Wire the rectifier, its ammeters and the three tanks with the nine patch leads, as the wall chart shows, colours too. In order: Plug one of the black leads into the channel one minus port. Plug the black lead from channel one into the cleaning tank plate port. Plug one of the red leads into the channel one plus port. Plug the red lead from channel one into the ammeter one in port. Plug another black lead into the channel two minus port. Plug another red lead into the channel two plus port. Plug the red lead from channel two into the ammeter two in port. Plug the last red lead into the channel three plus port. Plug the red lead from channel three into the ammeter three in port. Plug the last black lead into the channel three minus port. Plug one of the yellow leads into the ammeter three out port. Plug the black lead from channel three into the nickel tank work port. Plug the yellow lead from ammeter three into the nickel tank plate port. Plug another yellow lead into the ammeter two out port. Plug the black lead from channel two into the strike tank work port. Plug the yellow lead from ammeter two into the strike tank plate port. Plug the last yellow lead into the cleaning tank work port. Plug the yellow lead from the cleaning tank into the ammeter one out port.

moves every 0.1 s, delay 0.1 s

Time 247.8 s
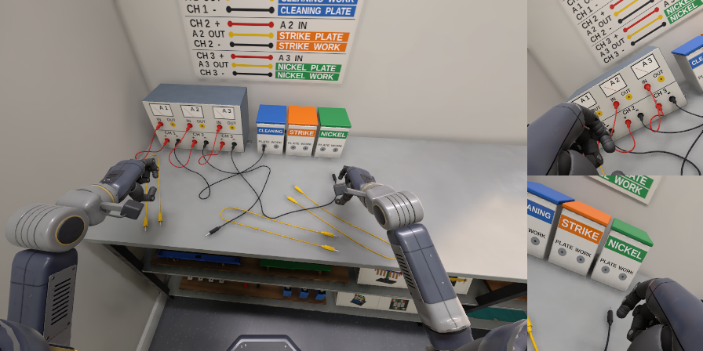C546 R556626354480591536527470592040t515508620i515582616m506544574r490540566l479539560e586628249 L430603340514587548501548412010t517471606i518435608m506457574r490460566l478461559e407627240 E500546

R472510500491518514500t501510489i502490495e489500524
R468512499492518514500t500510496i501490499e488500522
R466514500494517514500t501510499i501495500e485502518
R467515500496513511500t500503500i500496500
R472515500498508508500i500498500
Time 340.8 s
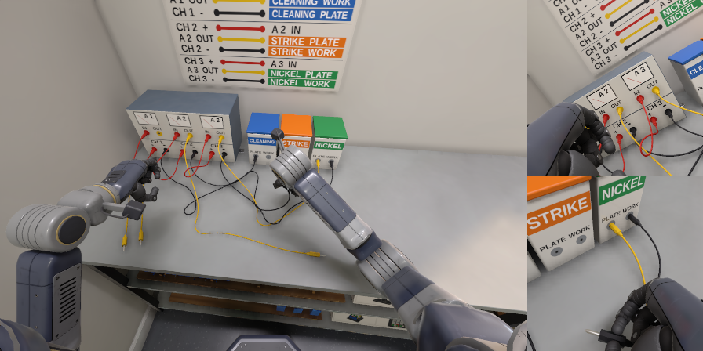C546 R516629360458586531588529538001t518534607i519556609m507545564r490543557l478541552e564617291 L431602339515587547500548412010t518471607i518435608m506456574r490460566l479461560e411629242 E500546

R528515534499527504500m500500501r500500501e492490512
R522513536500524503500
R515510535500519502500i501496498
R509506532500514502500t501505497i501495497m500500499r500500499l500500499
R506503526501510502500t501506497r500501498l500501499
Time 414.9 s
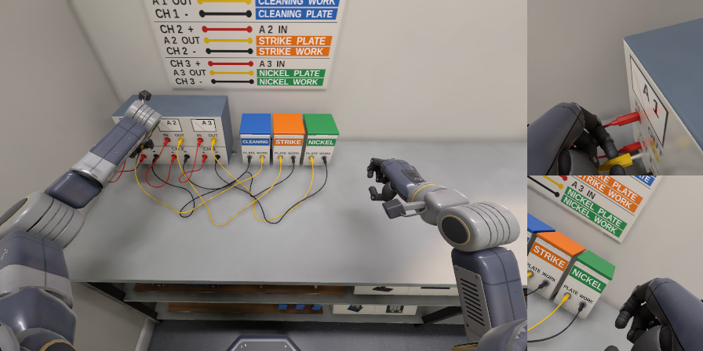C546 R567603339485587547500452588010t518529606i517565608m506543574r490540566l478540559e594624238 L394618396501589545600497504001t518465606i519444608m507455563r490457556l478459551e401583297 E500546

L500500500501500500500i501503499m500501502r500501501l501500501
Lm500501503r500501502l501501502
Lt500497499
L500499499m500500502r500500502
hold
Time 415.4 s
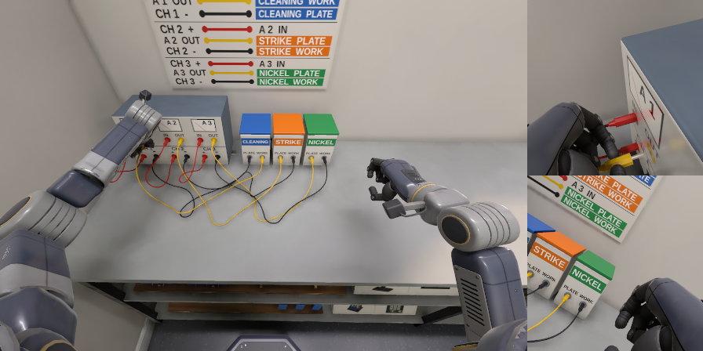C546 R567603339485587547500452588010t518529606i517565608m506543574r490540566l478540559e594624238 L394619396501589546600497504001t519466607i519444608m507456565r490458558l479459553e402583298 E500546

L500499500498502500500
L500498500497503500500
L500498501
L500499502500501500500
L500499503
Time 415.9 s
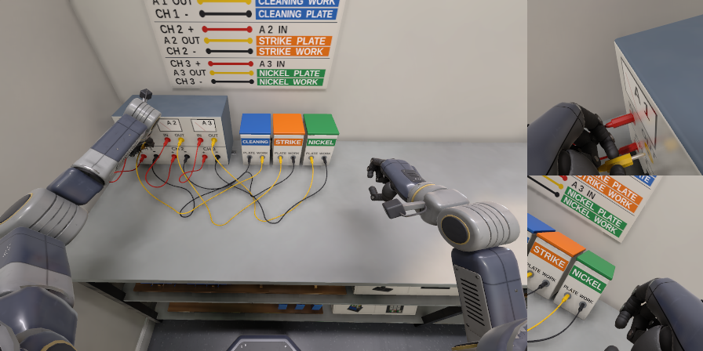C546 R567603339485587547500452588010t518529606i517565608m506543574r490540566l478540559e594624238 L394618397502590544600497501001t519466607i519444608m507455566r490458559l479460553e402582299 E500546

L500499502
L501499502
hold
L500499500
hold
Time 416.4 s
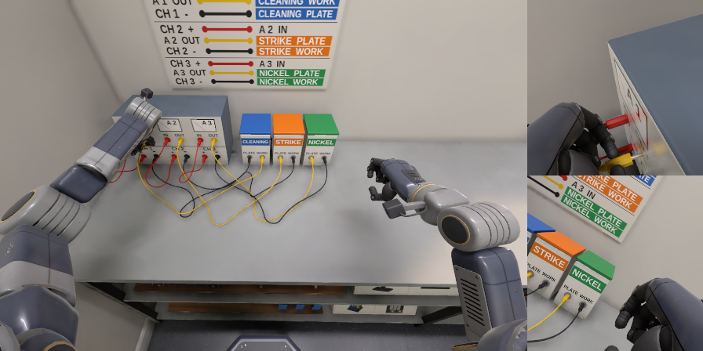C546 R567603339485587547500452588010t518529606i517565608m506543574r490540566l478540559e594624238 L394618398503590544600497501001t519465607i519444608m507455566r490458559l479460553e403582300 E500546

hold
hold
L500499500t500496498i500505497m500501501r500500501l500500501
L500499501t501492496i501508495
L501499502t502488494i502511493m500500499r500500499l500499500
L500499502t502487493i503512492m500499498r500499498l500499498
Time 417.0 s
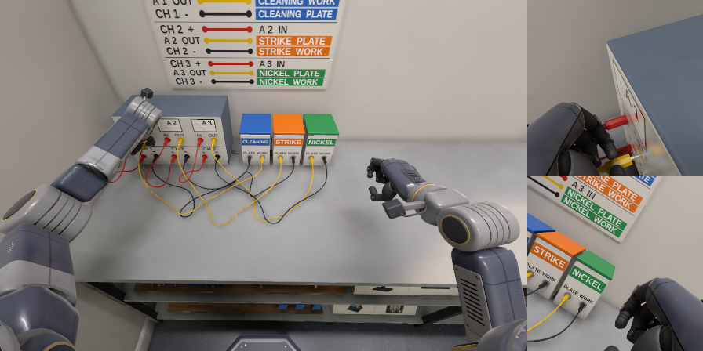C546 R567603339485587548500452588010t518529606i517565608m506543574r490540566l478540559e594624238 L394618399503590544600497501000t518465607i519444608m507456567r490458560l478460554e404581300 E500546

L500499503t502485492i503514491m500500497
L500499503t503483490i504516489m500499498r500499498
L500498503t503481488i504518487m500500498l500500499
L500498503t504478486i505519485r500500498
L500498503t503476485i505521484m500500499
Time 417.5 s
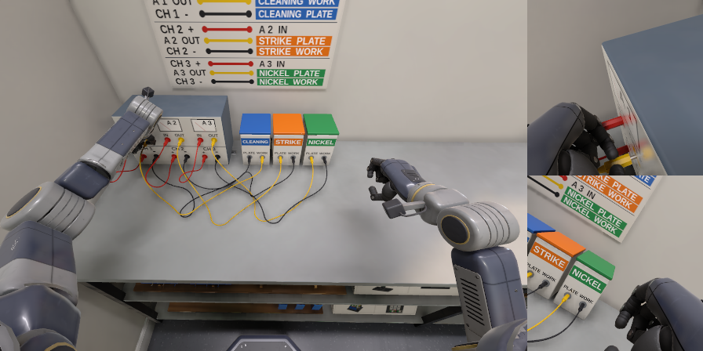C546 R567603339485587547500452588010t518529606i517565608m506543574r490540566l478540559e594624238 L394618400502590543600497501000t518465607i519445608m507455564r490457557l478459552e405581301 E500546

L500498503t504477485
L500499504i505521483
L500499504
L500499505
L500499505
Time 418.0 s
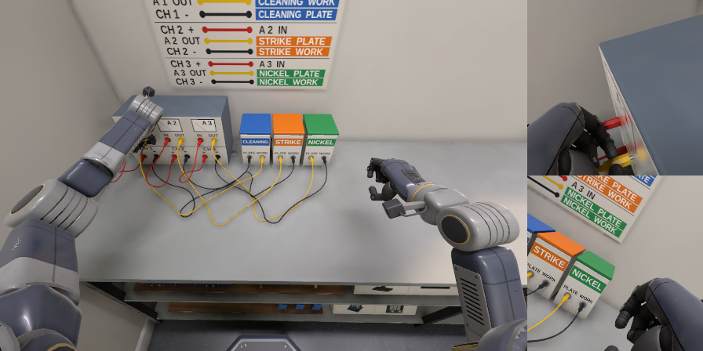C546 R567603340485587548500452588010t518529606i517565608m506543574r490540566l478540559e594624238 L394618402502590543600497501000t517464606i518444609m507455563r490457556l478459551e406580303 E500546

L500499506
L500500507
L500499507
L500498505
hold
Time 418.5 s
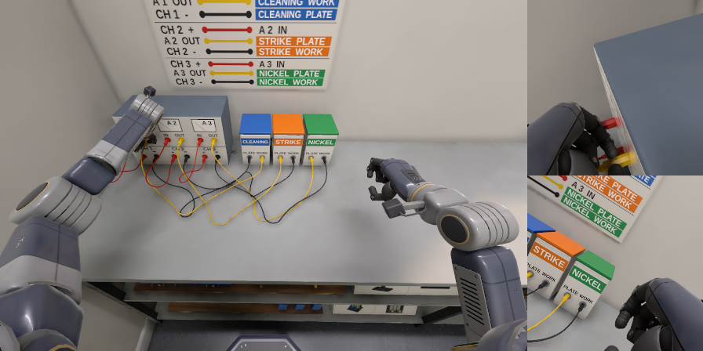C546 R567603340485587548500452588010t518529606i517565608m506543574r490540566l478540559e594624239 L394619403502590543600497501000t517464606i518444609m507455563r490457556l478459551e408580304 E500546

hold
hold
L500499501
L500499498501501500500
L500499496
L500499495e495498498
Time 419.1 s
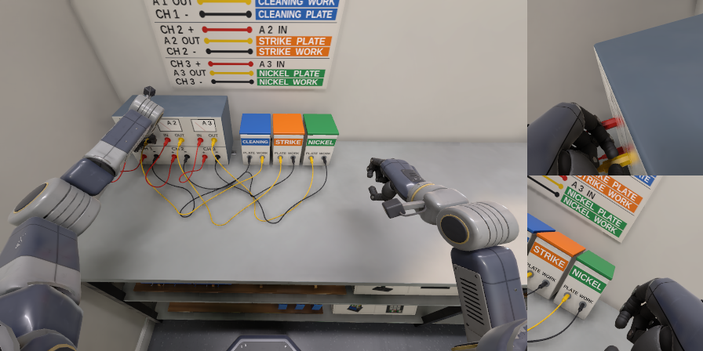C546 R567603340485587547500452588010t518529606i517565608m506543574r490540566l478540559e594624238 L394618402503590544600497500000t517464606i519444609m507455563r490457556l478459551e407580303 E500546

Lt504480487i505520484
Lt503483490i504517487l500499499
Lt504481488i505519485
Lt503479486i505521483l501500500
L500499498t504478485i506522482
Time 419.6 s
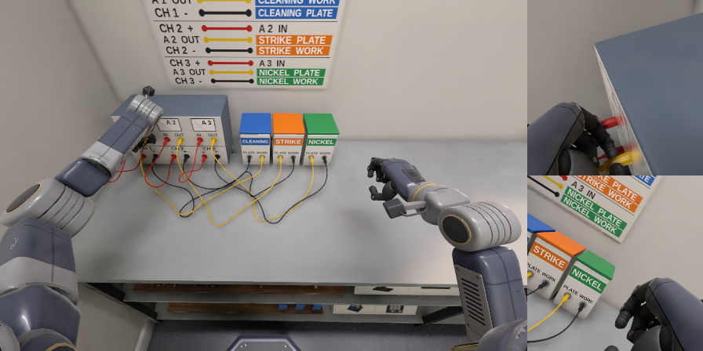C546 R567602339485587547500452588010t518529606i517565608m506543574r490540566l478540559e595624238 L394618401503590544600497500000t519464607i518444609m507455563r490457556l477458550e405579301 E500546

hold
Lt503478486
hold
Lt503481488i505519485
Lt501492496i502509495
Lt500501500i500499500
Lt500502500i500498500
L500499498t500504500i499497499
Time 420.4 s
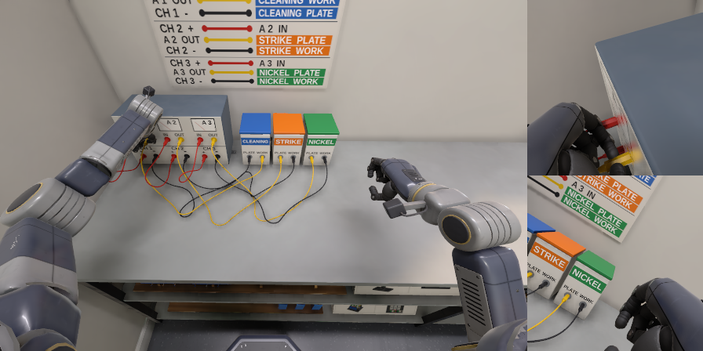C546 R567602339485587547500452588010t518529606i517565608m506543574r490540566l478540559e595624238 L394618402503590544600497500000t519464607i519444609m507455563r490457556l478458551e406579302 E500546

Lt500505501i499496500
Lt499505500i499493499m500501504r500501504l500501503
Lt499502500i500495500m500502507
Li500498499m500502508r500502507l501502506
Lt499499500m499500506
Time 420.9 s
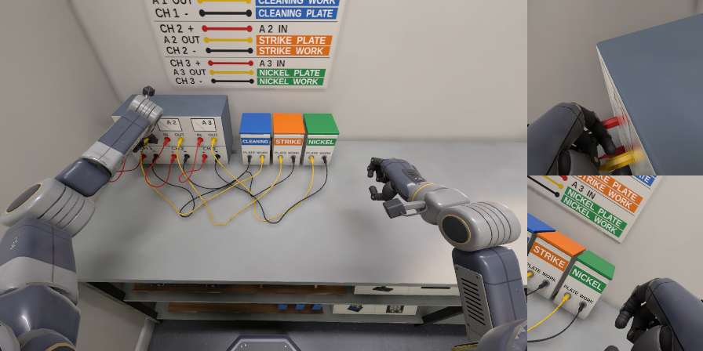C546 R567602339485587547500452588010t518529606i517565608m506543574r490540566l478540559e595624238 L394618402503590544600497500008t519470607i518437608m507456566r490458559l478459553e405579302 E500546

Lm499499505r500500504l500500503
Lr500500502l500500502
Lr500500502l500500502
hold
Lr500500502
Lt500502500i500498500
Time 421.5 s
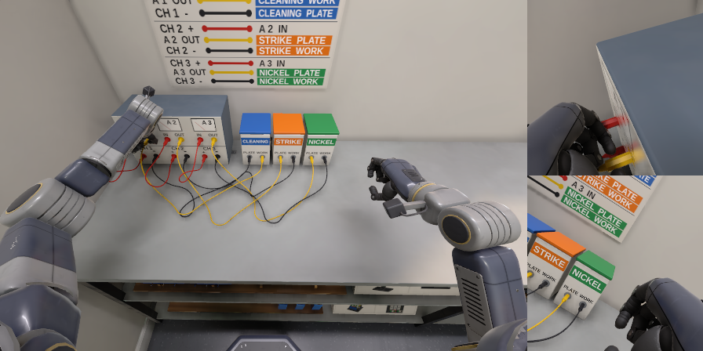C546 R567602339485587547500452588010t518529606i517565608m506543574r490540566l478540559e595624238 L394618402503590544600497500007t518469607i518437608m506456574r490459565l478461559e405579302 E500546

L500493491
L499485482
L499480472499505501500r500501500
L501478464498511503500
L504480459497519506500e466504464
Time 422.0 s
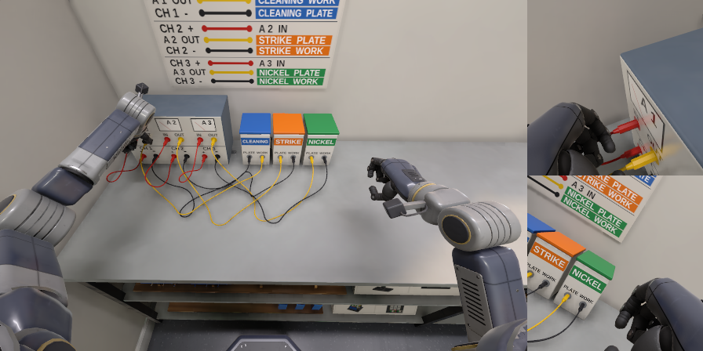C546 R567602339485587547500452588010t518529606i517565608m506543574r490540566l478540559e595624238 L394610390504590543600499492010t518471607i518435608m506456574r490460566l478461559e395581293 E500546

L508484456497525509500e465502458
L511489457497528511500l500500501e470503457
L513492460498529511500e476505457
L515494463499528511500e480505457
L516496465501528511500e483504455
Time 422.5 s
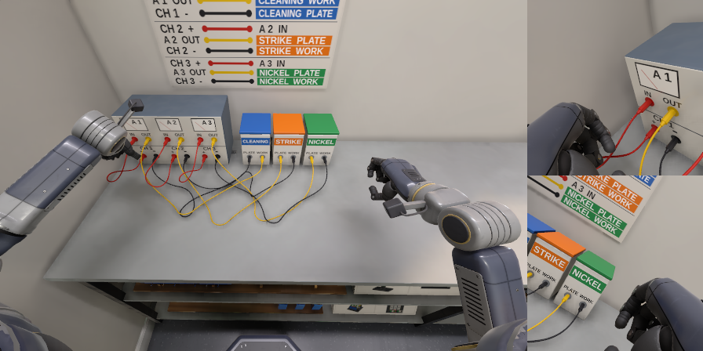C546 R567602340485587547500452588010t518529606i517565608m506543574r490540566l478540559e595624238 L399604370505593537585515449010t518471607i518435608m506456574r490460566l478461560e381583274 E500546

L518497467502528510500e487504455
L519496468503527510500e490504455
L522496469505527509500e493503454
L525496469506527509500e497503455
L528494472506526508500
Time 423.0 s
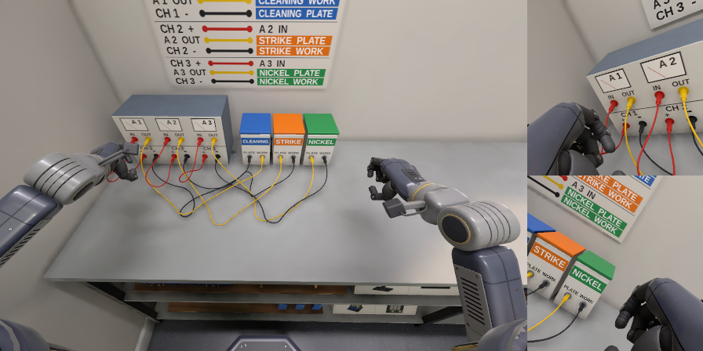C546 R567602340485587547500452588010t518529606i517565608m506543574r490540566l478540559e595624238 L410602352507591540544534416010t518471607i518435608m506456574r490460566l478461560e375585249 E500546

L530493475506524507500
L531495480506521505500
L531498484506518503500
L525502489504512502500e501502490
L518506493503507501500e503505497
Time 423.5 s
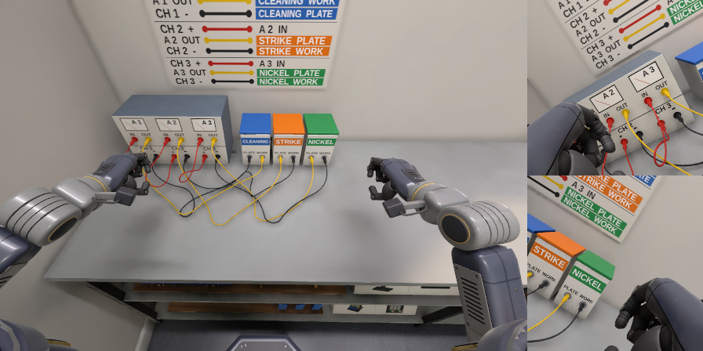C546 R567602340485587547500452588010t518529606i517565608m506543574r490540566l478540559e595624239 L427601341514587547503547412010t518471607i518435608m506456574r490460566l478461560e375586232 E500546

L511505496501504500500
hold
hold
hold
hold
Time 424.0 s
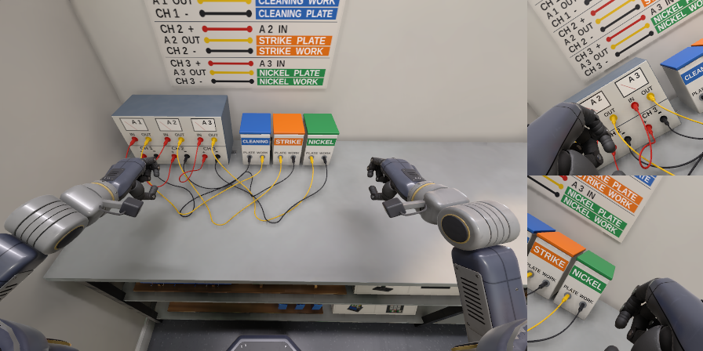C546 R567602340485587547500452588010t518529606i517565608m506543574r490540566l478540559e595624239 L430602340516587547500548412010t518471607i518435608m506456574r490460566l478461560e375586231 E500546

hold
hold
hold
hold
hold
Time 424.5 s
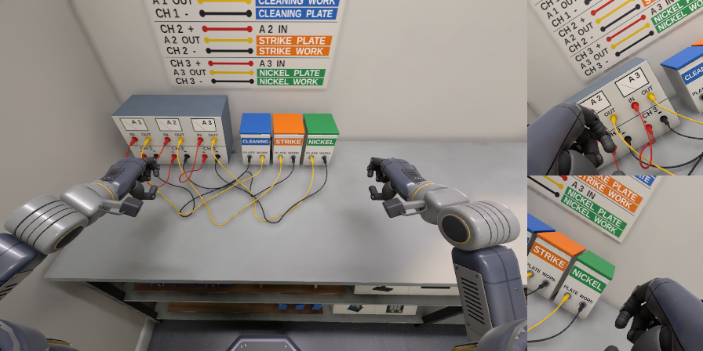C546 R567602340485587547500452588010t518529606i517565608m506543574r490540566l478540559e595624239 L430602340516587547500548412010t518471607i518435608m506456574r490460566l478461560e375586231 E500546

done
